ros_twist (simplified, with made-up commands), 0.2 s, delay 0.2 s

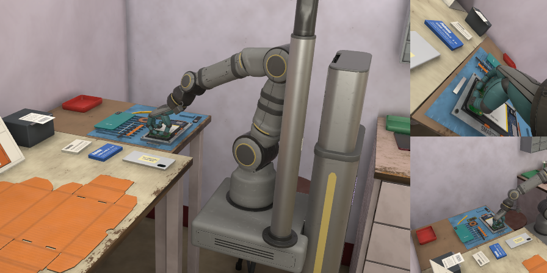R 392 -53 19, 4 3 -100, 100 -5 4, 0, tips 14 29 90, 15 47 92, 6 36 57. Base. Camera -214 1134 581, 32 -86 -39, -93 -36 3

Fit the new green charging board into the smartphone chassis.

twist: {linear: {x: -0.001, y: 0.000, z: -0.003}, angular: {x: 0.00, y: 0.00, z: 0.00}}
gripper: {position: 0.000}
thumb: {thumb_x: 0.000, thumb_y: 0.000, thumb_z: 0.000}
index: {index_x: 0.000, index_y: 0.000, index_z: 0.000}
middle: {middle_x: 0.000, middle_y: 0.000, middle_z: 0.000}
cmd_vel: {linear: {x: 0.000, y: 0.000}, angular: {z: 0.00}}
